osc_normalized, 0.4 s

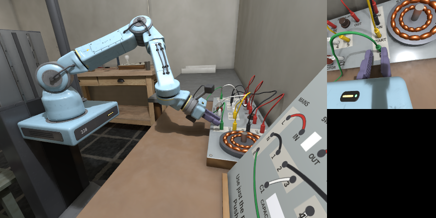R 694 25 60, 85 1 -53, 0 -100 -2, 21. Base. Camera 693 -494 304, -31 88 -35, 95 31 -7

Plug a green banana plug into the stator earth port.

[-0.377, -0.001, 0.262, 0.000, 0.000, 0.000, 0.42, 0.000, 0.000, 0.000]
